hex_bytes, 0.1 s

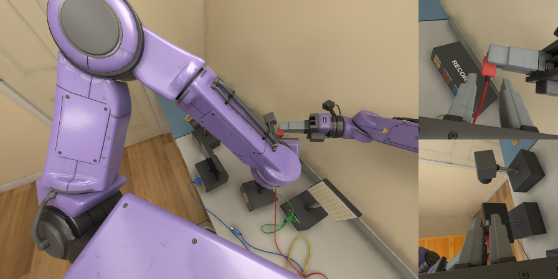R 261 385 331, -87 38 31, 45 86 22, 11. L 232 379 276, 48 52 71, 87 -38 -31, 33. Base. Camera 711, 0 81 59, 100 0 0

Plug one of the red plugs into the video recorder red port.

800800800800800800FFF800800800800800800A6B800800800
